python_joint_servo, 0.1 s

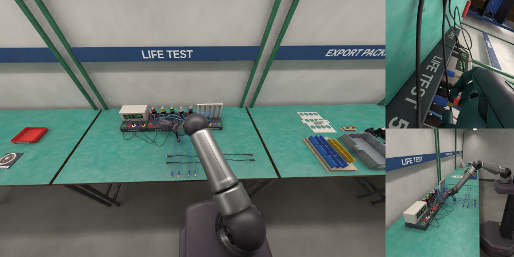R joints -22 74 -2 66 -43 -44 -48, 750 360 73, 93 20 -32, -20 98 5, 10, tips 17 29 107, 18 65 107, 6 43 73, -10 40 65, -21 39 59. Torso joints 701. Base. Camera 22 153 786, 67 -2 -74, -3 -100 0
arm.servo_j([-0.390, 1.285, -0.030, 1.150, -0.744, -0.775, -0.838])
arm.gripper.move(0.010)
arm.move_thumb(0.017, 0.029, 0.107)
arm.move_index(0.018, 0.065, 0.107)
arm.move_middle(0.006, 0.043, 0.073)
arm.move_ring(-0.010, 0.040, 0.065)
arm.move_little(-0.021, 0.039, 0.059)
torso.move(0.701)
base.move(0.000, 0.000, 0.000)

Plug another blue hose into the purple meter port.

arm.servo_j([-0.392, 1.281, -0.029, 1.159, -0.737, -0.778, -0.845])
arm.gripper.move(0.009)
arm.move_thumb(0.017, 0.030, 0.107)
arm.move_index(0.017, 0.065, 0.108)
arm.move_middle(0.006, 0.043, 0.074)
arm.move_ring(-0.010, 0.040, 0.066)
arm.move_little(-0.021, 0.040, 0.059)
base.move(0.000, 0.000, -0.001)
